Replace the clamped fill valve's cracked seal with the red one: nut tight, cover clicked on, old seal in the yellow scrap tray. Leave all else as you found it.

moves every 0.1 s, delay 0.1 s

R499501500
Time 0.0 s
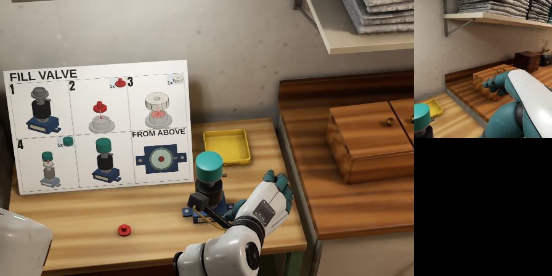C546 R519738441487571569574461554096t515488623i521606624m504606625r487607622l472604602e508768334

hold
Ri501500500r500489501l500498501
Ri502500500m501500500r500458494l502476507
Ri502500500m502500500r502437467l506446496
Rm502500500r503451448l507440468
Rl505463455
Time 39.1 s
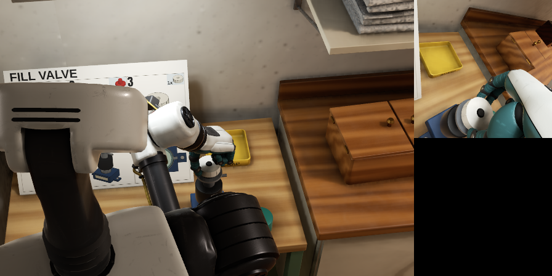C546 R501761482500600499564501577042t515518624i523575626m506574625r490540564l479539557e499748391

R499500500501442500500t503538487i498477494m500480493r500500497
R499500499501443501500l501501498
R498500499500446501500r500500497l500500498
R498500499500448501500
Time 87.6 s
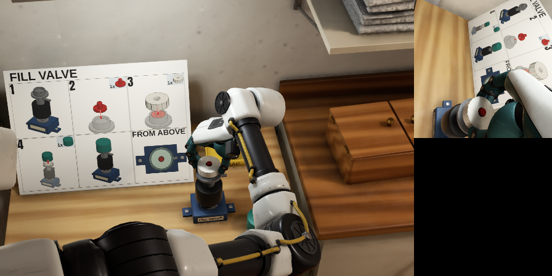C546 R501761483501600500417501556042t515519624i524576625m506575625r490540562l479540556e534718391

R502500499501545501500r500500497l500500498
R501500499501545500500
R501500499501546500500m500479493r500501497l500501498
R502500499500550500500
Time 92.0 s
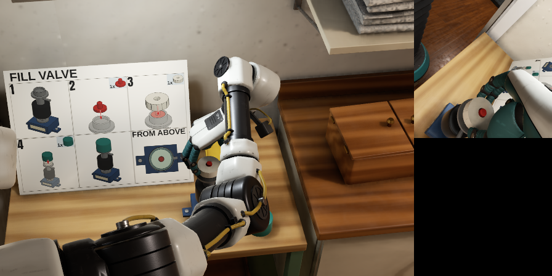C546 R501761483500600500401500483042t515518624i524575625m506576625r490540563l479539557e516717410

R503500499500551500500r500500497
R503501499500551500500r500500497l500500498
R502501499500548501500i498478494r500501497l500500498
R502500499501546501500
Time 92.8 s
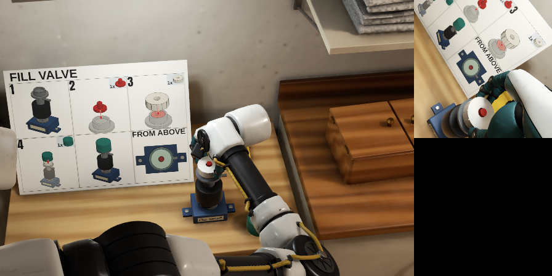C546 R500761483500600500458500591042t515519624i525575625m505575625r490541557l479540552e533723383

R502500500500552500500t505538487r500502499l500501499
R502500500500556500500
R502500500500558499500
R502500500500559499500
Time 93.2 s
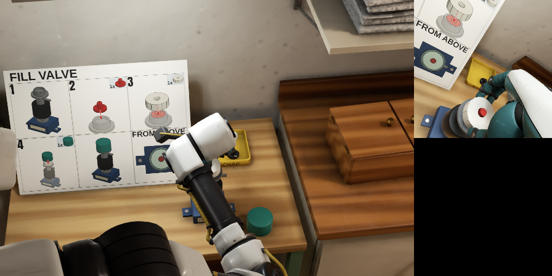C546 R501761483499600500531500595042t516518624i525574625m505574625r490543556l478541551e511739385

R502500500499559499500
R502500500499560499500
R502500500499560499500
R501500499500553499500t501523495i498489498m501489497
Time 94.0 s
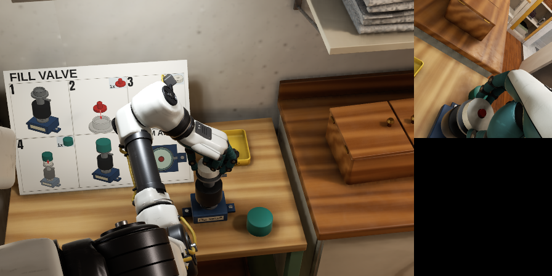C546 R501761483500600501600500495047t515515625i525576625m505576626r490543556l478541551e482734406

R502501499499468500500i499507500m501509500r500498504l500499503
R502501499500450500500t499497500i499504500m501504500r500497505l501498506
R502501498500442500500t499501500r500499506
R502501499500441500500l500500502
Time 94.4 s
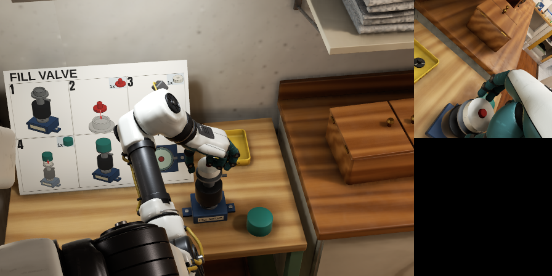C546 R501761483500600500591500542060t516508625i524583625m506584626r490540560l478539555e491740394

R502500500501441500500t500502500r500500504l500500502
R502500500501440501500r500500502
R501500499500439501500r500500502
R501500499500442501500l500500502
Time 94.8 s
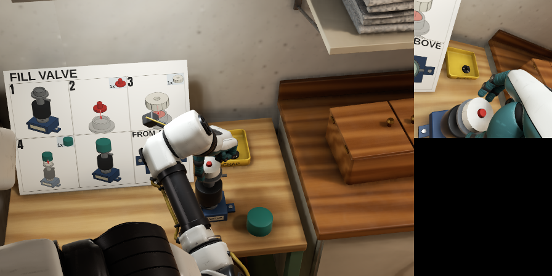C546 R501761483501600500530500595058t515510625i524583625m506583626r490540565l478539558e517736384

R501500499501446501500
R501500499501449502500
R502500499500452502500
R503500500500455501500l501500500
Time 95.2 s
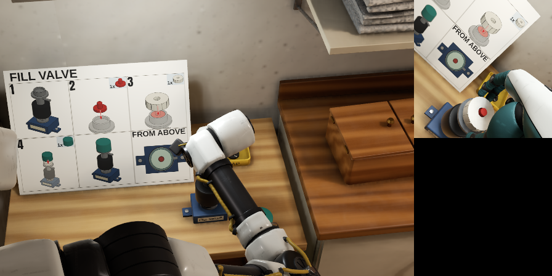C546 R501762482501600500457501590058t515511625i524583625m506583626r490541566l478539559e535721385

R503499500500456501500
R502499500500456501500
R501500500500454501500
R501500500500452501500
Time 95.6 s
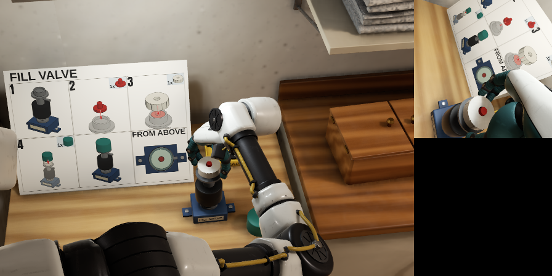C546 R501762483501600500412501548058t515511625i524583625m506583626r490541566l479539559e530718396

R501500500500449500500
R500500499500454500500t500504500i500495500m500495500
R499500499500466500500
R501500498500480500500t500504500i500495500m500495500
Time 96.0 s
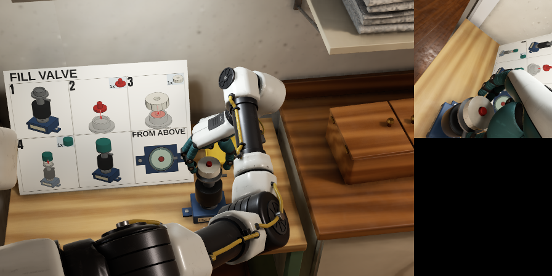C546 R501762483500600501401500485053t515513625i524580625m506580626r490541566l479539559e514716413

R502500498499491500500t500504500i500495500m500494500
R503501499499508499500t500504500i500495500m500494500
R503502500500530499500t500504500i500495500m500499500
R504502499500546499500t500510498i499496499m500495498
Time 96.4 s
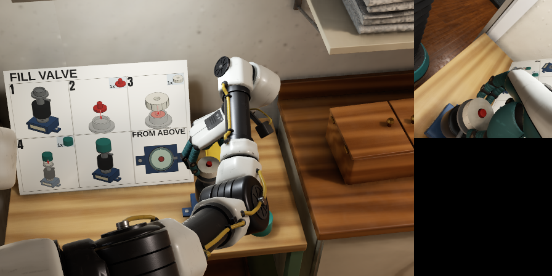C546 R500761483500600500402500482045t515516625i524576626m506576626r490541566l479539559e516717410

R503501498500551501500t501524495i498488498m500487496r500500497l500500498
R502501499500551501500t503536488i497480495m500479492
R502501499500549501500t504536488i497478495r500500497l501500497
R502501499501547501500t504537487i497477494m499477492r500500497
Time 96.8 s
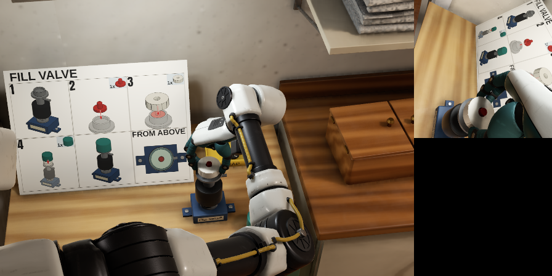C546 R501762483501600499413501549042t515519624i524576625m506576625r490540563l479539558e532718393

R501500499501545501500r500500497l501501498
R501500499501545500500r500500497l500500498
R501500500501546500500r500500497l500500498
R502500500500548500500
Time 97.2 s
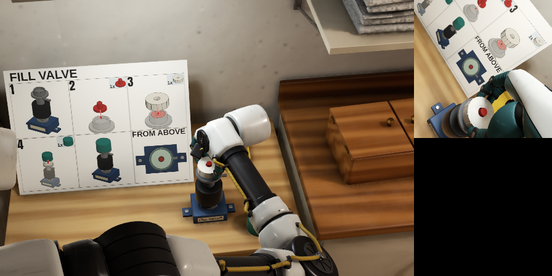C546 R501762483500600500459500591041t516519624i524575625m505575625r490540560l479540555e533724383

R502500500500552500500t503538487m501479493r500501497l500501498
R502500500500555500500
R502500499500558500500
R502500499500559499500t503539486m500480493r499501499l500501499
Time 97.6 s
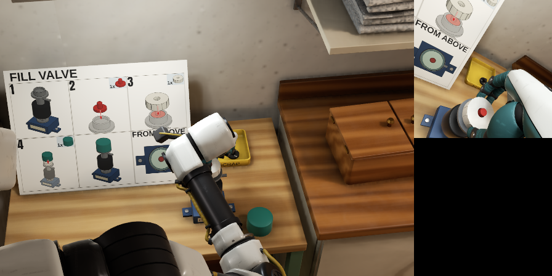C546 R501762483499600500531501595041t516518625i524575625m506574625r490541557l479540552e511738385

R502500500500559499500
R501500500499560499500
R501500500499560499500i497479495r500502499l500501499
R501500500499552499500t501523495i498488498m500489497r500501500
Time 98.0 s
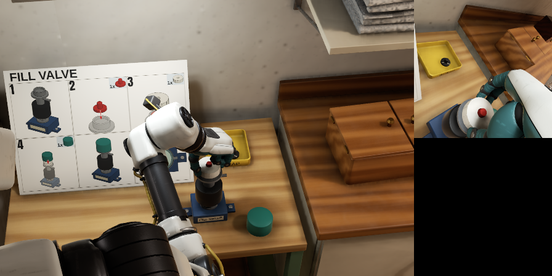C546 R501762483499600500591501540041t516518624i524574625m506574625r490542556l478541552e487739398

R502500499500537499500t501502500i500499500m500499500r500499500l500499500
R502500499500522500500t501498500i500502500m500502500l500499501
Rt501497500i500504500m500504500
R502501500499492500500t501492500i500509500m500508500r500500502l501500501
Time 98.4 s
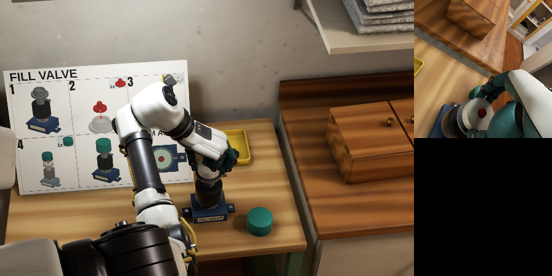C546 R501761483500600501600500495046t515515625i524576625m506576626r490541556l478541552e482734406

R502502500500468500500i500509500m500508500r500500502l501500501
R502502499500450500500t500496500i499503500m500504500r500499505l501498505
R502501498500442500500t499501500l500499504
R502500499500440500500
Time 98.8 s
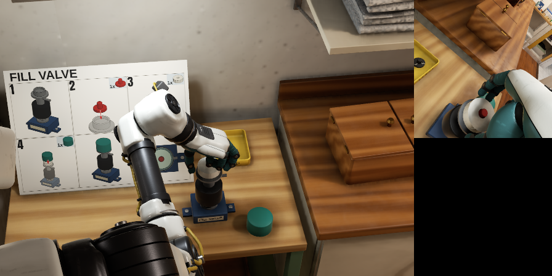C546 R501762483500600500591500541060t516509625i524584626m506583626r490541560l478540555e491740394

R502500500501440500500r500500502l500500502
R502500500501439500500r500500502
R501500499501440501500r500500502
R501500499500442501500r500500502l501500502
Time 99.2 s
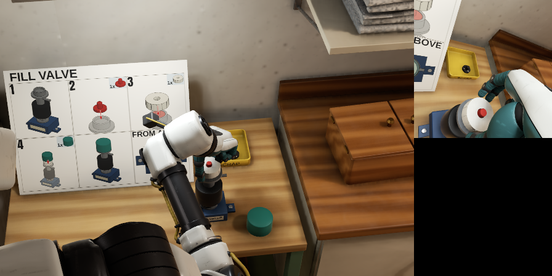C546 R501762483501600500540500592058t515510625i523583626m506583626r490540563l478540557e510739385

R501500499500446501500r500500502
R501500499500449501500r500500502
R502500499500452502500
R502500499500455502500
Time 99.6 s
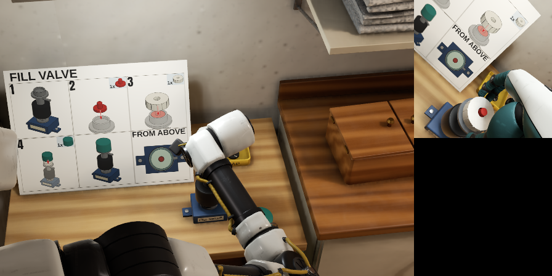C546 R501762483502600500457501590058t515510625i523583626m506583626r490540566l479540559e534722385

R502499500500455501500
R502499500500455501500
R502499500500454501500
R502500500500452501500
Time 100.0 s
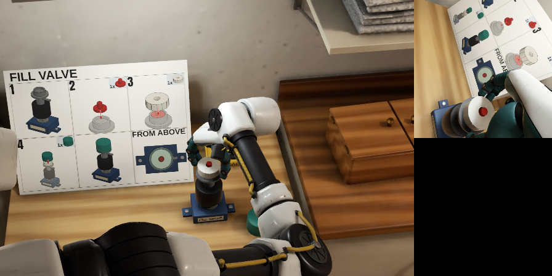C546 R501762483501600500412501548058t515510625i523583626m506583626r490540566l479540559e530718396

R501500500500448501500
R499500499500454501500t500504500i500495500m500494500
R499500499500466500500
R501501498500480499500t500504500i500495500m500494500
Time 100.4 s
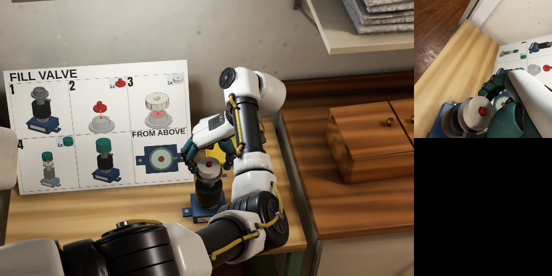C546 R501762483499600501401499485053t515512625i523580626m506580626r490540566l479540559e513716413

Rt500504500i500495500m500494500
Rt500504500i500495500m500494500
Rt500504500i501500500m500499500
Rt501513498i500493499m500492497r500500499l500500499
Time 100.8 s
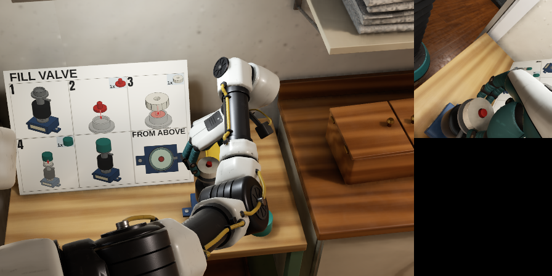C546 R500762483500600501404500473046t515515625i524576626m506575626r490540566l479540559e511715415

R503501499500503500500t502528493i499486497m500485495r500500497l500500497
R503501500500520500500t504539487i498479495m499479492
R503501500500539500500r500500497l501500497
R503500499500549500500t504538487i497477494m499477492r500500497
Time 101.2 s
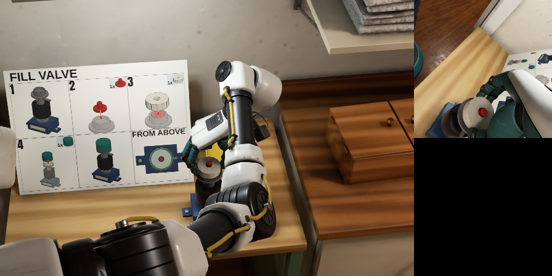C546 R501762483501600500400501499042t516519624i525576625m505575625r490540563l479540556e519718408

R503500499500550501500l501501498
R502500499500550501500r500500497l500500498
R502500499500547500500
R502500499501545500500t502538487r500501497l500500498
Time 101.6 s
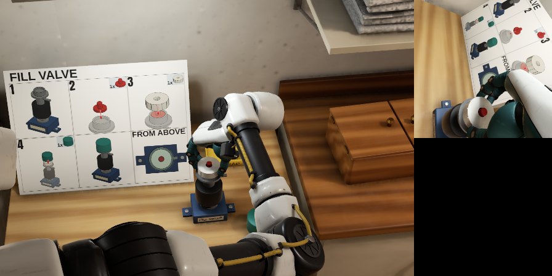C546 R501762483501600499422501562041t516519625i524575625m505574626r490540559l479540554e533719391

R502500499501545501500
R502500499501546501500
R502500499501547500500m501478492r500501498l500501499
R502500499500550500500
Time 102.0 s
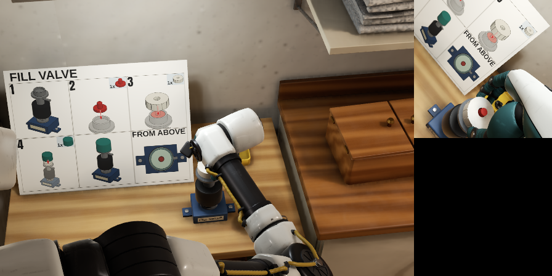C546 R501762483500600500474500597041t516519625i524575625m505574626r490541557l479540552e531726383

R502500499500554500500
R502500499500557500500r499502499l500501499
R502500500500558499500
R501500500499559499500
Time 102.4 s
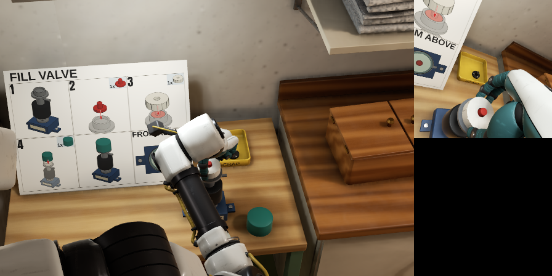C546 R501762483499600500550500587042t516518625i525575625m507574625r490543556l478542551e507740386

R501500500499560499500
R501500500499559499500
R501500499500557499500t502533491i497483496m499483495
R501500499500545499500t501513498i499494499m500493498
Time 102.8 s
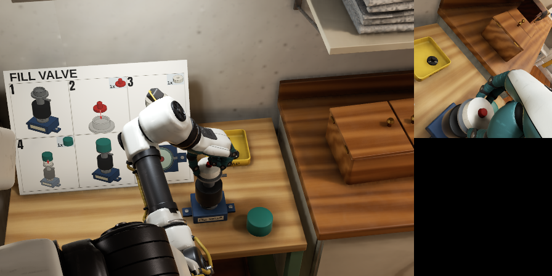C546 R501762483500600501598500522042t515518625i525574625m506574626r490543556l478542551e485738400

R502500499500530500500t501499500i500501500m500501500
R502500499499515500500t501497500i500503500m501503500
R502500500499503500500t501496500i500505500m500505500
R501501500500481500500t500492500i500510500m500510500r500499502l500499501
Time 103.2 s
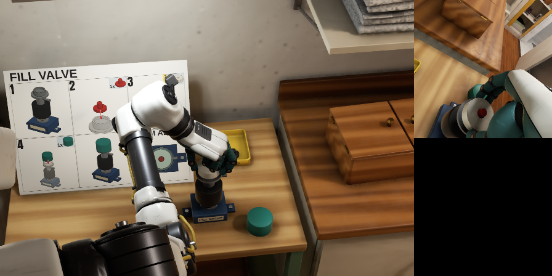C546 R501762483500600500600500495049t516514625i525578625m507577626r490543556l478542551e481734406

R502502500500460501500t500494500i499506500m500506500r500498506l501498505
R502501498500448501500t499498500i499502500r500498504l500498504
R503500499501446500500t500502500r501497504l501499506
R502500499501446500500r501498504l501499504
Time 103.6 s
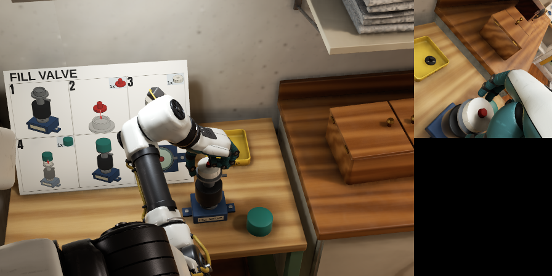C546 R501762483500600500584500555059t515509625i524583626m507583626r490540561l478540556e492741393

R502501500501445500500l501499504
R501500500501444500500r500500502l500500502
R501500499500445501500r499500502l500500501
R501500499500446501500r499501501
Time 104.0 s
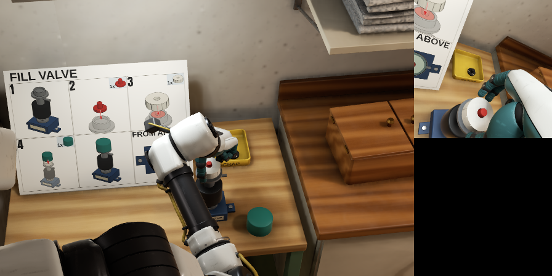C546 R501762483501600500521500598058t515510625i524583626m507583626r490539565l479539560e517736384

R502500499500446501500r500501501
R502500499501449501500r500501501
R502500499501453502500
R502500500500456502500
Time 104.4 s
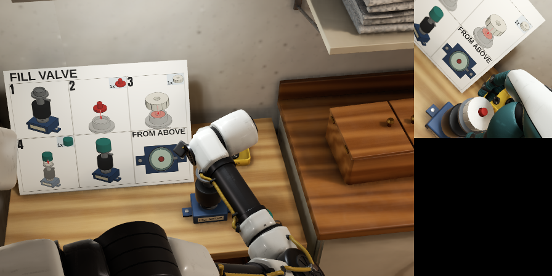C546 R501762482501600500452500588058t515510625i524583626m507583626r490540566l479539560e534722384

R502499500500457501500
R502499500500456501500
R502500500500454501500
R502500500500452501500t500502500i500498500m500497500
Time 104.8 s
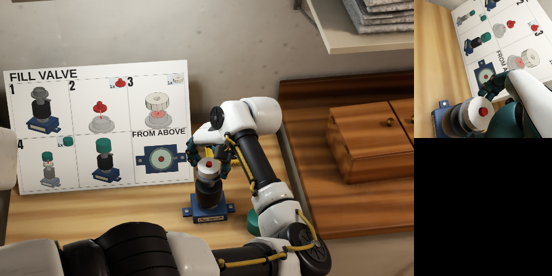C546 R501762483501600500410500544058t515510625i524583626m507583626r490540566l479539560e530718395

R500500500500462501500t500504500i500495500m500494500
R500500499500477500500
R501501498500491500500t500504500i500495500m500494500
Rt500504500i500495500m500494500
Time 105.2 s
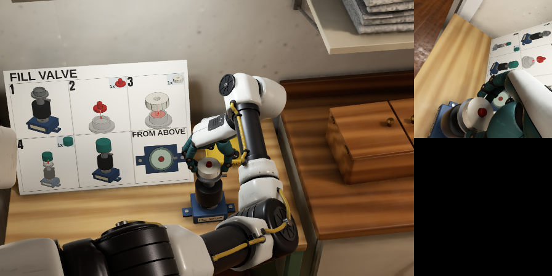C546 R500762483500600501400500508049t515514625i524578626m507577626r490540566l479539560e522718405

Ri500495500m500499500
Ri500498500m500497499
Rt501518497i499492499m499490497r500500498l500500498
Rt502532491i498485496m499483494r500500497l501500497
Rt503539487i498480495m499480493r500500497
R503501499m500480493r500500497l501501497
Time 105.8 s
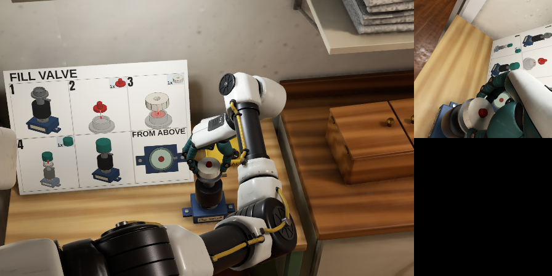C546 R501762483499600500400499508043t515518624i524575625m506575625r490540564l479539558e521718405

Rt504539486i498478494m500478492r500500497
R503501499500500499500r500500497l500500498
Rr500500497l500500498
hold
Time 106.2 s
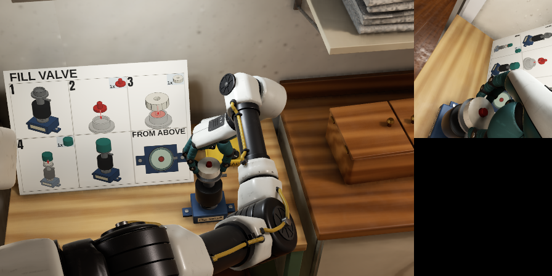C546 R501762483500600500400500507042t515519624i525575625m506575625r490540560l479540555e521718405

Rr500501497l500501498
R503501499500506500500
R503501499500524500500
R503501499500540500500r500501499l500501499
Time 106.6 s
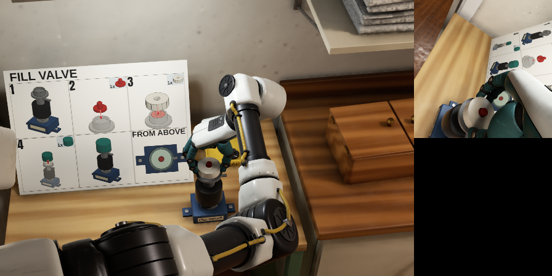C546 R501762483500600500402500520042t515518624i525575625m507575625r490541557l478541552e525718402

R503501498500546500500
R503501499500546500500
R503501499500545500500t505538487m499477492r499501499l500501499
R503501499500545500500
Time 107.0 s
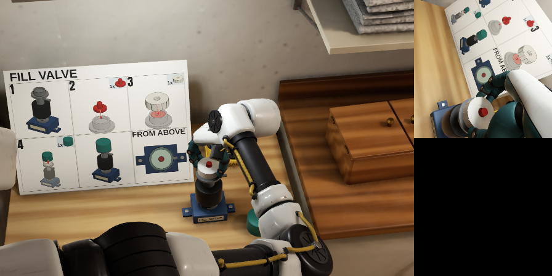C546 R501762483500600500433500574042t516519624i525575625m507575625r490542556l478542551e535719388

R503501498500546500500
R502501498500549500500
R502501498500552500500
R502501499500554500500
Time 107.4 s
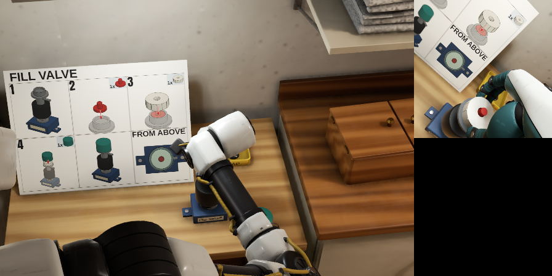C546 R501762483500600500494500600042t517518624i525575625m507574625r490542556l478542551e527730382

R502501499500553500500
R502501499500553499500t501539486m499479493r500501500
R502501499499551499500
R501500499499545499500
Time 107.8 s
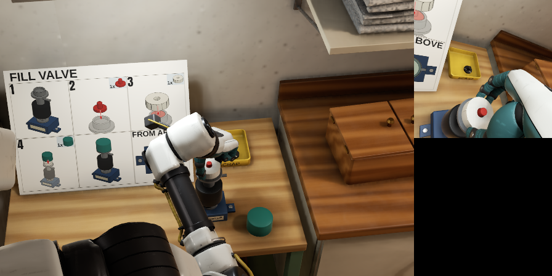C546 R501762483499600501563500578042t516517624i525574625m507574625r490543556l478542551e502741388

R502500499499540499500
R503500498500538500500t507540486i496480495
R503500498500532500500
R503500497499519500500t512540486
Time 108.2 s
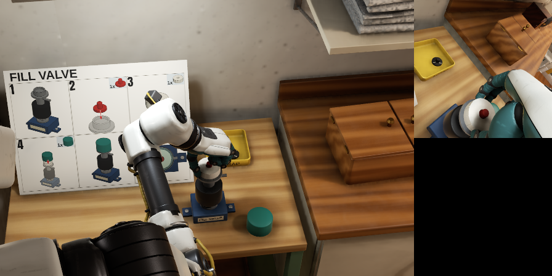C546 R500762483500600501593500537041t508518624i525572625m508575626r490543556l478542551e488739397

hold
Rt516540486i496482495m497477491
hold
Rt515535490i497484496m497480493
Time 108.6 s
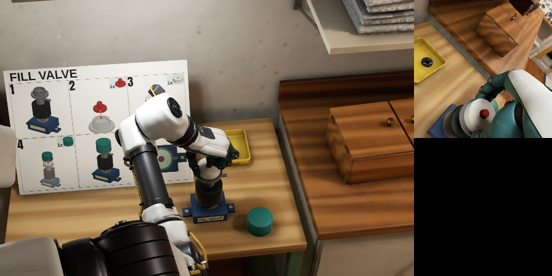C546 R500762483500600501595500532041t509518624i525572625m508575626r490543556l478542551e487739398

Rt506515498i498493499m499491498
Rt499499500i500501500m501500500
Rt498497500i499503500m501503500
R503501498500501500500t499496499i499504500m500505500
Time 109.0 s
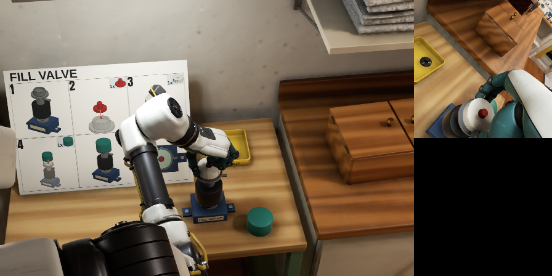C546 R501762483500600500595500531046t509515624i526575625m509577626r490543556l478542551e487739398

Rt502488499i499513499m499513499r500499504l501498502
Rt505490500i499514500m498509500l500499502
Rt505495501i499508500m498505500r500498507l500499504
R501500500t504501501i499500500m499500500r500500504l500499503
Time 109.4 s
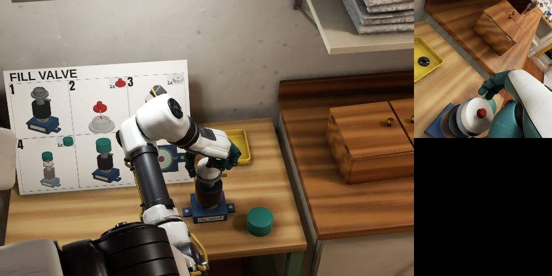C546 R501762482500600500595500531068t512505624i525588625m507587626r490542561l478541553e487739398

R501492499r500501503l501498505
R502482499t501497500i499503500m500503499r500500502l501499504
R505474497505502501500t501494500i500507500m500506500l501499503
R509473493511504502500i500506500
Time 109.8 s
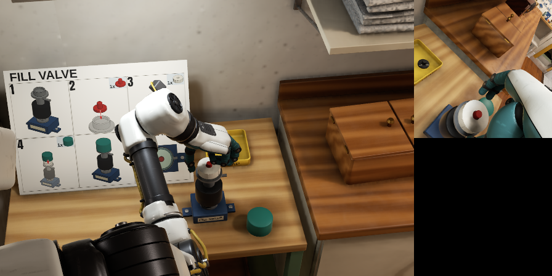C546 R501756482500600503595499530072t515504624i524590625m507590625r490541564l479539558e488738399

R518485484515506503500r500499501l500500501
R527500477516507503500
R534512472516507503500r500499501
R537517470517506503500
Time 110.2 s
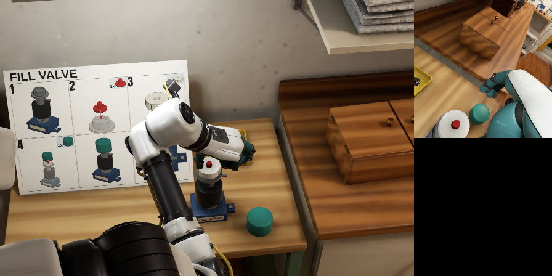C546 R510753475498597525598497521078t515501624i524593625m507593626r490540565l478539559e504741386

R538520469517506503500
R537522469517506504500
R533525472517507504500
R529530475517507504500
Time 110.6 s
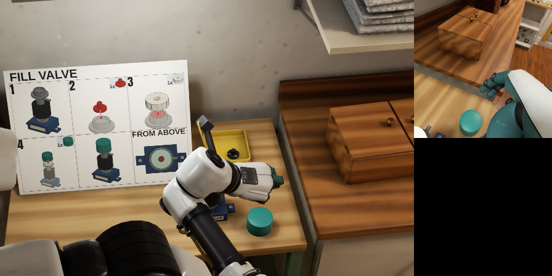C546 R524762464497588547599497511078t515500624i524593625m507593626r490540566l478539559e531732364

R521536482517507503500
R514541488517507503500
R507541493515506503500
R503535496512504502500
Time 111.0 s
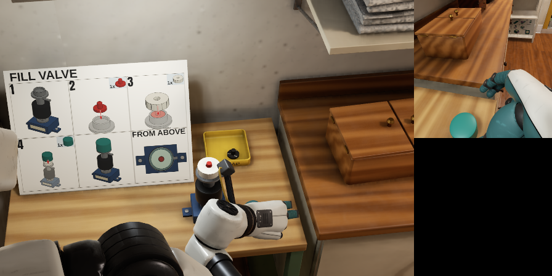C546 R530776459500575566600499502078t515500624i524593625m507593626r490540566l478539559e529734351

R500522498507502501500
R500510499503501501500
hold
hold
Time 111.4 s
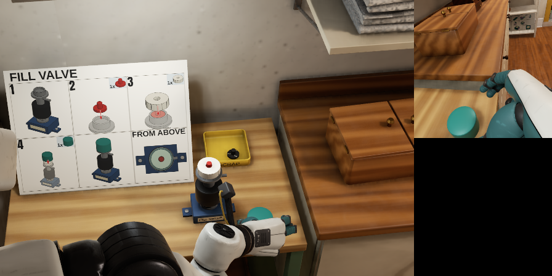C546 R530782459500570571600500500078t515500624i524593625m507593626r490540566l478539559e525737349

hold
R502501499
R502504502t500502500i500498500m500499499
R501512508t500514501i499492501m500493500r500500499l501500499
R501521515t500503500i500498500m500499500r500500501l501500500
R500526520t501517499i500491500m500491499r500500499l500500499
